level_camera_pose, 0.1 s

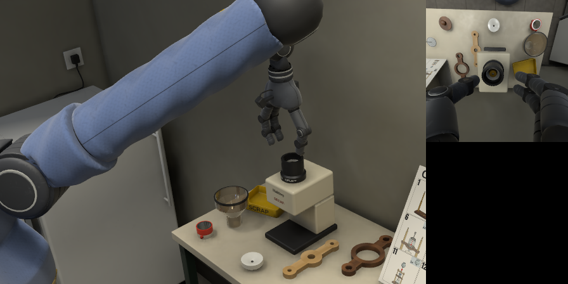R 108 712 1385, 2 100 3, -57 -1 82, 72, tips 0 -48 177, 15 46 178, -15 47 178. Camera 1008, -5 45 89, 99 12 0
R527678596502600503443499582072t500500500i500500500m500500500

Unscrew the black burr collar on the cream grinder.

R529680595500600501450499587072t500499500
